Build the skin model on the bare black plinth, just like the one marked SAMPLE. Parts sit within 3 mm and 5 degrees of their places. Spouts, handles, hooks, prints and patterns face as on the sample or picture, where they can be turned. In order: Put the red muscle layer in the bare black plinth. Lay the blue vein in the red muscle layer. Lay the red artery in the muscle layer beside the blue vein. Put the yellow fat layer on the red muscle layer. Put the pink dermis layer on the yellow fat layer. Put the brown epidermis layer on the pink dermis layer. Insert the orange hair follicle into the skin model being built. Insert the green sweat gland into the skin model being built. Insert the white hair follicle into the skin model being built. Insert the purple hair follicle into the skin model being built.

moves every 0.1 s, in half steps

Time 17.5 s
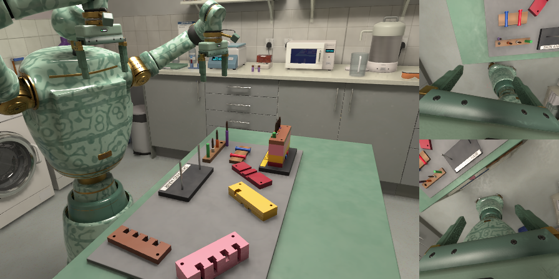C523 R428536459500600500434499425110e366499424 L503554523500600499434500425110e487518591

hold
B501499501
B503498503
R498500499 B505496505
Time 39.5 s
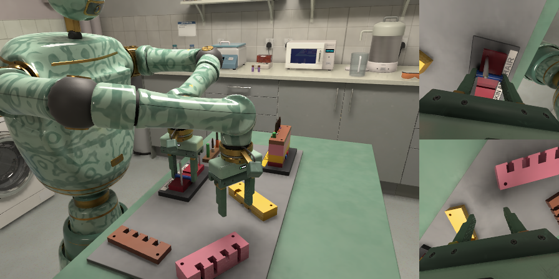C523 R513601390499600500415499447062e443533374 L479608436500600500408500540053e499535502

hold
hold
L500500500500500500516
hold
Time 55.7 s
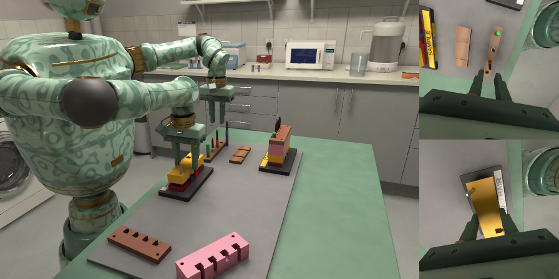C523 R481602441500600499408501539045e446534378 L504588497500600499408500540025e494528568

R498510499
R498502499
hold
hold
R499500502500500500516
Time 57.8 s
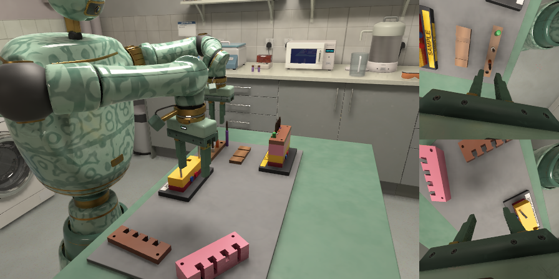C523 R490585401500600500424500564061e429525360 L504588497500600499408500540025e494528568

R521536399498520499500
R520536401498520499500
R521538399498522499500
R521536403500520500500
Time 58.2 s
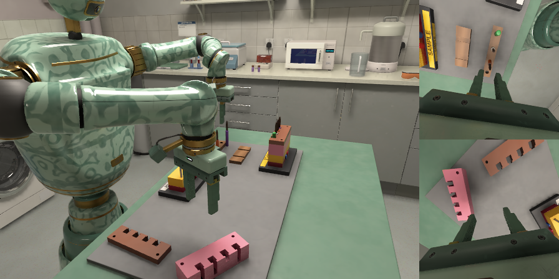C523 R494592382500600500433500574061e426530356 L504588497500600499408500540025e494527568

R520532410500520500500
R516526427498516499500
R510518452498510499500
R506508474498504499500
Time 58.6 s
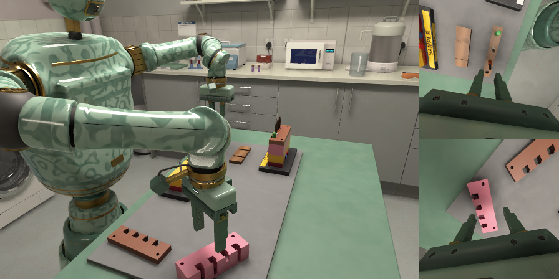C523 R498599363499600501444499583061e426534356 L504588496500600499408500540025e494527568

R502502492498502499500
hold
hold
R500498500
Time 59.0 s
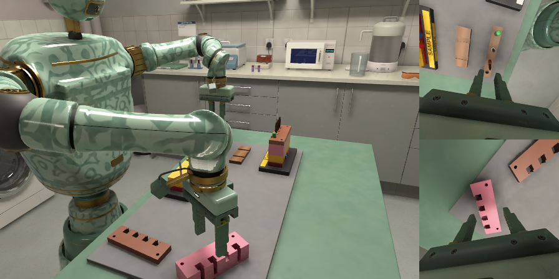C523 R498599362500600500445500583061e426534356 L504588497500600499408500540025e494527568

R503504499
R506518501
R506532501
R504544502
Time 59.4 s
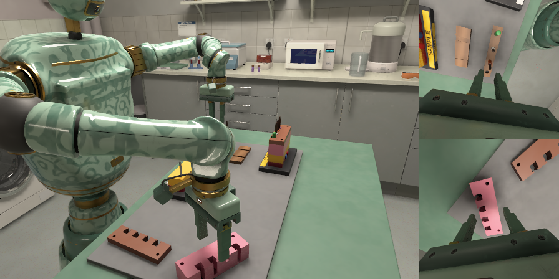C523 R500603362500600500445500583061e428536357 L504588497500600499408500540025e494527568

R500542500
R498528499
R500512500
R499504502
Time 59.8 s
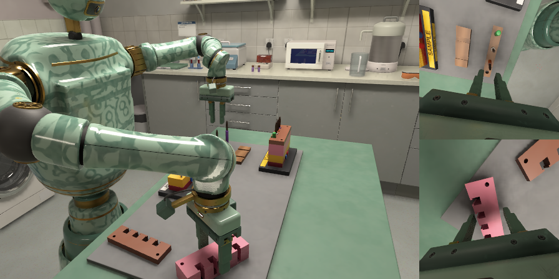C523 R500610362500600500445500583061e429540358 L504588496500600499408500540025e494527568

hold
hold
R498500499500500500479
hold
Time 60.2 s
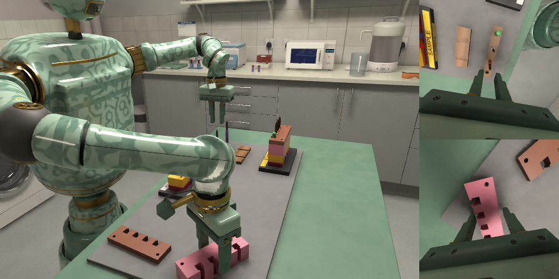C523 R500610362500600500444500583046e428540358 L504588497500600499408500540025e494527568

hold
hold
R500498500500500500493
R500498500500500500504
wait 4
R499486502
R498468504500504500500
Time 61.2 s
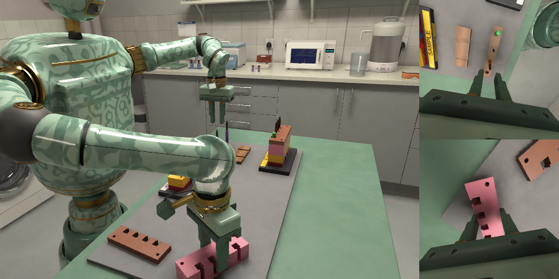C523 R500609362500600500444500583045e428540358 L504588496500600499408500540025e494528568

R498442517501516498500
R497422534501532498500
R495416555500552500500
R493420573499570502500
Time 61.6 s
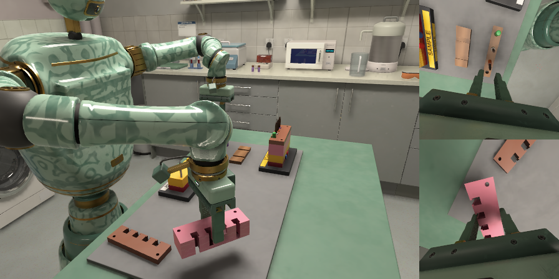C523 R499595368501600500466500594045e427532357 L504588496500600499408500540025e494527568

R494428584502580501500
R492436590502586501500
R490452593500590500500
R491470596500592500500
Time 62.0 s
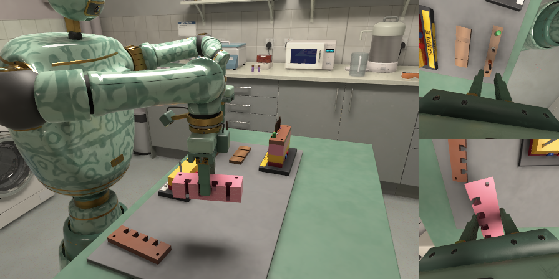C523 R497582387500600499528501596045e430527360 L504588496500600499408500540025e494527568

R491486596502594501500
R492496594502594501500e532522527
R489500595500592500500e532528529
R489498595500594500500
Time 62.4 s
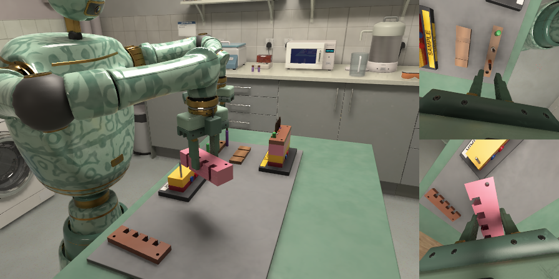C523 R495580408500600499583501556045e436530365 L504588496500600500408500540025e494527568

R489498595501594498500
R489498595501594498500
R490498589502588501500
R491498578502578501500
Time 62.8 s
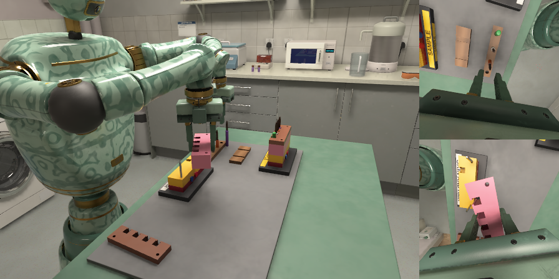C523 R493580428500600500600500490045e444535375 L504588497500600499408500540025e494527568

R492500556500558500500
R496498536500536500500
hold
R498498504501504498500
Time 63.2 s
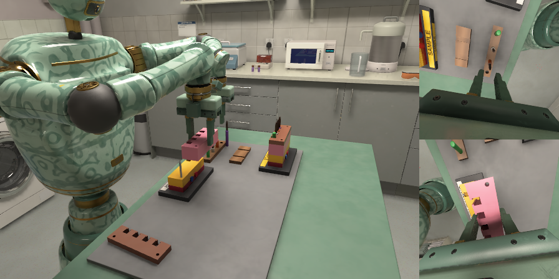C523 R492580436500600500592500461045e447537380 L504588497500600499408500540025e494527568

hold
R500498500500500500500
hold
hold
